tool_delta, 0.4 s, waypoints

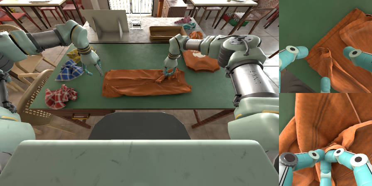R 215 541 506, 0 100 -6, 9 -6 -99, 0, tips 0 -9 143, 5 4 142, -6 4 142. L -277 447 437, 0 100 0, 17 0 99, 65, tips 0 41 147, 35 -20 147, -35 -20 147. Base. Head 0 58. Camera 1387, 0 85 53, 100 0 0

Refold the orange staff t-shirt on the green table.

R500499501500500500500t500497500i503501501m498501500 L499499500501500499501t500500500i500500500m500500500 B501500500 E499499
